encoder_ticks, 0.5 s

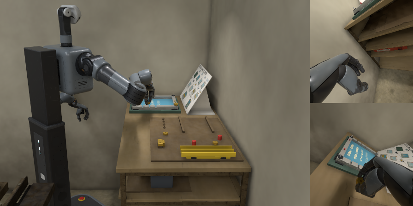R joints 4 70 -24 135 47 -57 26, 474 -212 986, 0 0 -100, 87 50 -1, 18, tips 17 29 123, 25 62 124, 6 64 124, -13 42 56. L joints 21 85 -100 125 -37 -50 124, 290 261 788, 1 0 -100, -100 0 -1, 30, tips 17 -24 124, 26 -70 125, 6 -70 125, -13 -41 66. Torso joints 735. Base. Camera -865 -1546 1597, 69 65 -31, 69 -72 1
2096,2844,1777,3589,2586,1394,2340,18,17,29,123,25,62,124,6,64,124,-13,42,56,2285,3014,905,3468,1624,1480,3459,30,17,-24,124,26,-70,125,6,-70,125,-13,-41,66,735,0,0,2048

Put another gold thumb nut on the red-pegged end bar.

2317,2685,1575,3534,2606,1339,2216,3,18,40,120,24,56,122,6,58,122,-13,43,56,2285,3014,905,3468,1624,1480,3459,30,17,-24,124,26,-70,125,6,-70,124,-13,-41,66,735,0,0,2048
